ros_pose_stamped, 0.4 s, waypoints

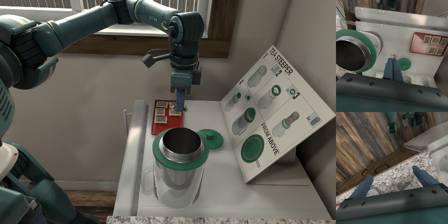R 371 -190 250, 0 0 -100, 0 100 0, 110. L 464 282 213, 0 -1 -100, -16 99 -1, 2. Base. Camera 570 -236 592, -21 77 -61, 96 29 4
right_pose: {position: {x: 0.3705, y: -0.1902, z: 0.2498}, orientation: {x: 0.000, y: 1.000, z: 0.000, w: 0.000}}
right_gripper: {position: 0.1100}
left_pose: {position: {x: 0.4638, y: 0.2816, z: 0.2126}, orientation: {x: -0.082, y: 0.997, z: -0.006, w: 0.000}}
left_gripper: {position: 0.0015}
base: {forward: 0.0000, left: 0.0000, turn_left: 0.000}

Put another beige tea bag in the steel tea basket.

right_pose: {position: {x: 0.3705, y: -0.1904, z: 0.2498}, orientation: {x: 0.000, y: 1.000, z: 0.000, w: 0.000}}
left_pose: {position: {x: 0.4867, y: 0.2049, z: 0.2426}, orientation: {x: -0.083, y: 0.997, z: -0.006, w: 0.002}}
left_gripper: {position: 0.0000}
base: {forward: -0.0002, left: -0.0001, turn_left: 0.000}
